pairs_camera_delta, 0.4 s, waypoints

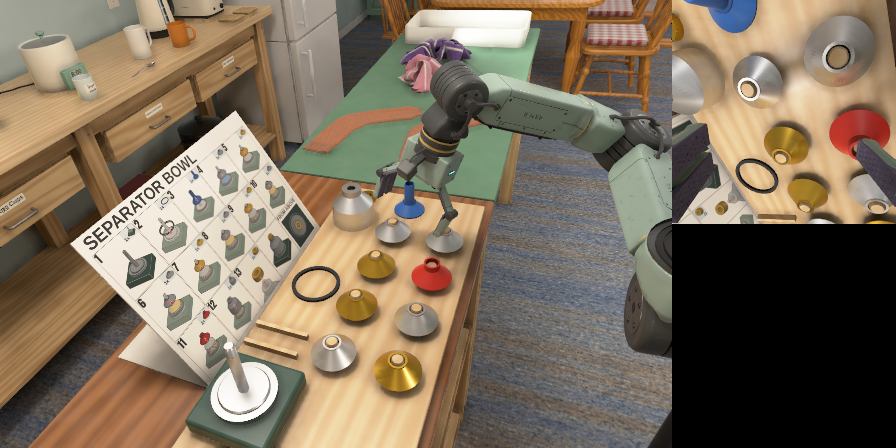R 133 -19 883, -20 73 65, 70 57 -42, 120. Base. Camera 648, -9 -79 -61

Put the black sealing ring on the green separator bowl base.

position x=-56 y=+20 z=-13 rotation rx=+3.1 ry=-15.7 rz=-20.1
